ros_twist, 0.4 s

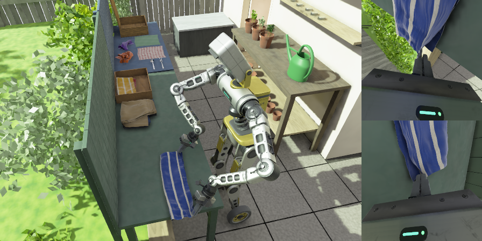R 399 -28 834, 63 -7 -78, 77 -8 63, 1. L 459 418 835, 63 24 -74, -77 8 -63, 2. Base. Camera 710 1070 2112, -21 -72 -66, -95 31 -3

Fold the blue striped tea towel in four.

right_twist: {linear: {x: -0.003, y: -0.007, z: -0.011}, angular: {x: 0.00, y: 0.00, z: 0.00}}
right_gripper: {position: 0.000}
left_twist: {linear: {x: -0.002, y: -0.009, z: -0.012}, angular: {x: 0.00, y: -0.02, z: 0.02}}
left_gripper: {position: 0.000}
cmd_vel: {linear: {x: 0.000, y: 0.000}, angular: {z: 0.000}}
